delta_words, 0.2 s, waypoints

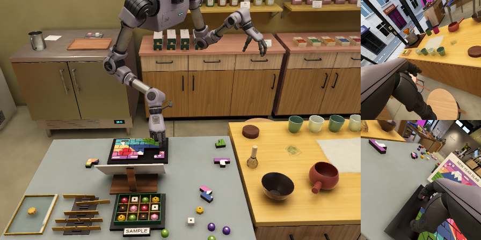R -104 903 1122, 0 100 0, 16 0 -99, 56, tips 15 11 124, 24 82 125, 5 82 125, -11 40 66, -27 38 59. L 422 642 1619, 0 100 1, -82 0 57, 96, tips 15 12 123, 26 -105 124, 5 -106 125, -16 -106 122, -40 -102 103. Base. Camera 953, -1 57 82, 100 1 0

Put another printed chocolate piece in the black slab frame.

R right 55 up 1 away 1 ccw 17 open 1t499500500i500500500m500500500r500500499l500500500 L right 0 B500500500
